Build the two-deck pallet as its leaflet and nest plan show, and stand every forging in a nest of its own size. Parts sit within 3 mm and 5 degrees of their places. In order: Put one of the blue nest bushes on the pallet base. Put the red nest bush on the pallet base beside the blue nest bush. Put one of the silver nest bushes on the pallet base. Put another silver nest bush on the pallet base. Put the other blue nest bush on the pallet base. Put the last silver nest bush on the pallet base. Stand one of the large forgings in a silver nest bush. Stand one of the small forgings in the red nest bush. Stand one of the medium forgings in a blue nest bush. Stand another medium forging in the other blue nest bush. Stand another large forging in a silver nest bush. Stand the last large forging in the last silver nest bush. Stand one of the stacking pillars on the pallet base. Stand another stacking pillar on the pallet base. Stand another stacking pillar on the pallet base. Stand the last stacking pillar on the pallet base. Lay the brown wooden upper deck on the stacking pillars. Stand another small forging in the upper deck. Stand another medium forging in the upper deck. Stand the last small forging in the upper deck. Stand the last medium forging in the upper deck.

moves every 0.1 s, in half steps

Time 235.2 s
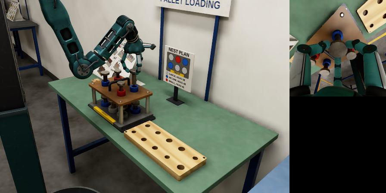C526 R487609541500600500448499415041t500471652i525515652m475514652e431592503

hold
R499498498
hold
R498500501
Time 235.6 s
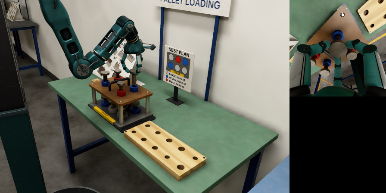C526 R487609541499600500448500415041t500471652i525515652m475514652e431592502

R500506500
R499510498t500524490i473483485m527483485
R499512498
R500514500
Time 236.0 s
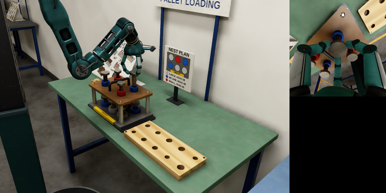C526 R487611541499600500448500415041t500471652i525515652m475514652e430592502

R500520500
R500522500
R497522499
R499518498t500523490i473483486m526484485
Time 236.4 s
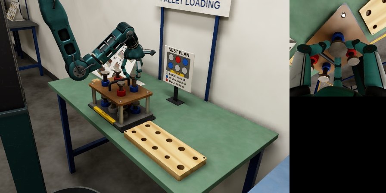C526 R487616541499600500448500415041t500471652i525515652m475514652e427593501

R500514500
R500506500
hold
hold
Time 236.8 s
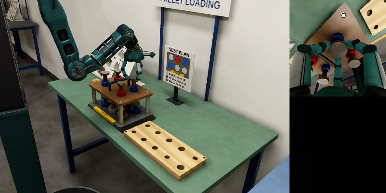C526 R487618541500600500448500415041t500471652i525515652m475514652e426593500

hold
R500502500t500512496i486491494m514491494
R500500500t500499500i499500500m501500500
Ri501500500m499500500
R500496500t500499500i501501500m499501500
R500490500t500499500i501501500m499501500
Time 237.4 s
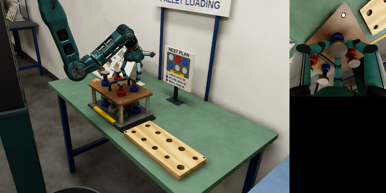C526 R487618540500600500448500415045t500469653i527516653m473516652e427593500

R502482499499502498500t500498500i502501500m498501500
R507470490499506498500t500492500i507504500m493504500
R514458478500510500500m493504500
R529458457501516502500i504502500m495503500
